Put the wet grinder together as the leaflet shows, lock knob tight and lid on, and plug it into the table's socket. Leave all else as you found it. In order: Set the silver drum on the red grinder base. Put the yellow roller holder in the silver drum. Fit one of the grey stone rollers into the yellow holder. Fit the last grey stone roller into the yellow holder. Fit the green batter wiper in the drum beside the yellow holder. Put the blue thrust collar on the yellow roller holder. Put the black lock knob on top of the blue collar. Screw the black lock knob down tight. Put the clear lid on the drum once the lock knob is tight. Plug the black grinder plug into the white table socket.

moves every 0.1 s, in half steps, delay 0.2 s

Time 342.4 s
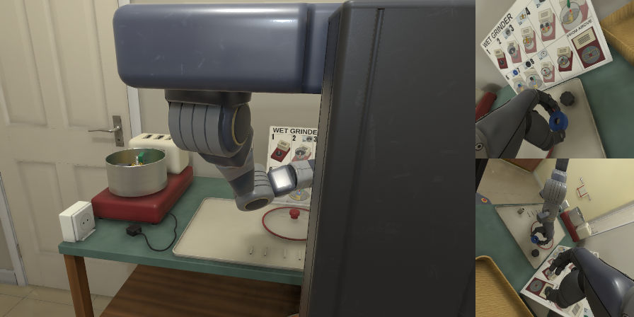C519 R633574478496595530400498492030t515524624i524569625m506569625r490540566l478539560e655525393 L579616467501600500517500401033t515478624i525430626m506429625r490460560l479460555e510574416

R498498496 L399468521500486500500t505457481i497523492m499521491l500499498
L397468520500486500500e439510496
L396468522499486502500m500521491r499499499l500499499
L396468522499486502500
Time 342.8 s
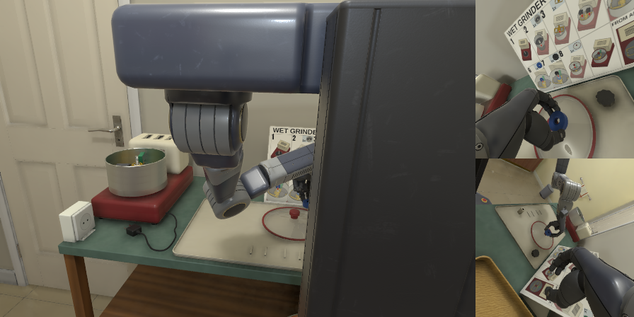C519 R633574478496595530400498492030t515524624i524569625m506569625r490540566l478539560e655525392 L554608473501600500528500404033t515478624i524430625m505430625r490459557l479459552e492578415

L398468523500486500500t505460484i497521493m500520492r500499499l500499499
L398470523500486500500t504468489i497517495m499516494r500499499e453502491
L396470522500486500500t503470489i497516495m499515494r500498499e453498493
L396468522500486500500e456496493
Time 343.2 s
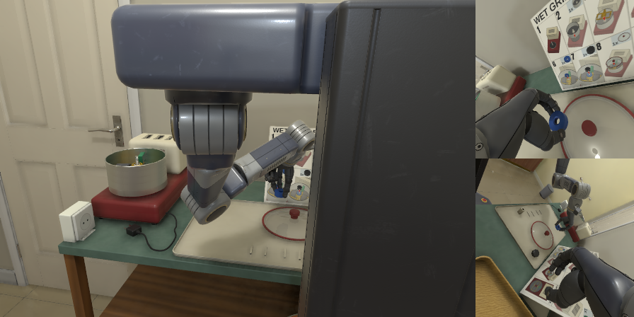C519 R633574478496595530400498492030t515524624i524569625m506569625r490540566l478539560e655526392 L534602477501600500537499407033t515478624i524430625m506430625r490458556l478458551e484580413

L398468523499486502500e460494494
L399468521500486503500e464492496
L399468521502486501500e464490496
L398468523500486500500e462488498
